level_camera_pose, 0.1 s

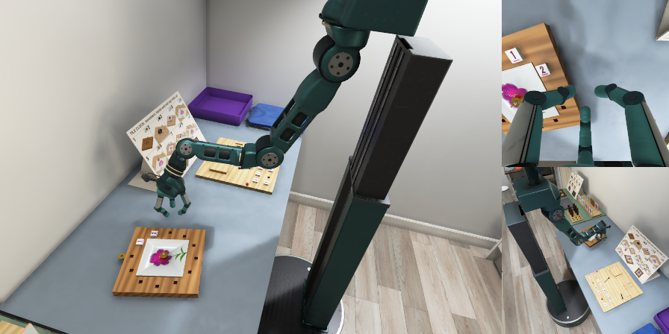R -206 776 750, 0 100 0, 69 0 72, 35, tips 0 -26 152, 22 13 152, -22 13 152. Base. Camera 857, 5 60 80, 100 -9 0
R449694437500600500569500572035t500500500i500500500m500500500 B500500500

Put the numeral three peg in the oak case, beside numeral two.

R459694452500600500571500570035
